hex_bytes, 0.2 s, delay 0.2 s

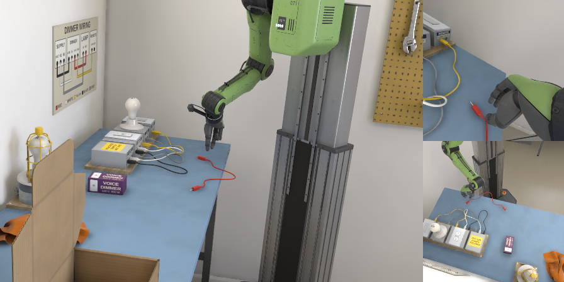R 46 640 1992, -6 100 -1, 25 2 97, 22, tips 15 28 124, 24 65 125, 7 65 125, -10 40 66. Base. Camera 701, 3 30 95, 100 -9 0

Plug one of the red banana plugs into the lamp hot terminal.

8027FF8087DB81A83FC54800800800800800800800800800800800800800800800
